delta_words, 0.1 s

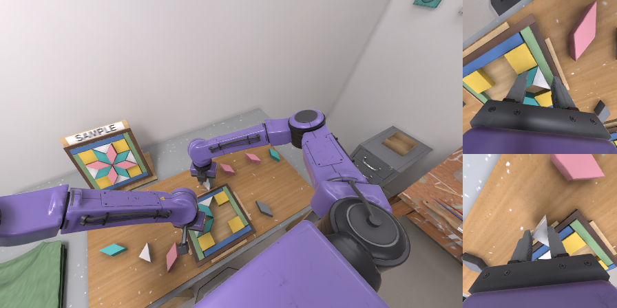R -107 652 381, -1 100 1, 99 1 -10, 33. L -130 648 187, 0 100 1, -99 0 15, 48. Base. Camera 720, 0 77 64, 100 0 0

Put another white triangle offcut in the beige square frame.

R right 33 up 7 near 37 tipnear 1 ccw 11 tipright 1 close 10 L left 57 up 3 near 24 ccw 11 open 1 B500500500
